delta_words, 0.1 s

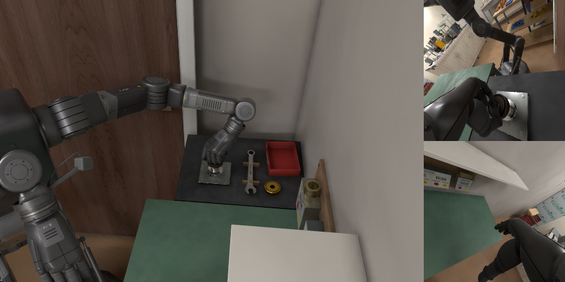R -252 681 379, 0 100 0, 57 0 -82, 96, tips 15 -12 123, 21 106 124, 4 106 125, -13 107 122, -28 104 102. L 15 984 972, 0 100 0, 85 0 53, 6, tips 18 -31 105, 18 -60 107, 7 -43 71, -10 -40 64, -21 -39 57. Base. Camera 1059, 0 68 74, 100 0 0

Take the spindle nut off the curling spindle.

R away 1 L right 1 away 1 ccw 28 close 6t500496499i501504498m500500497r500500497l501500498
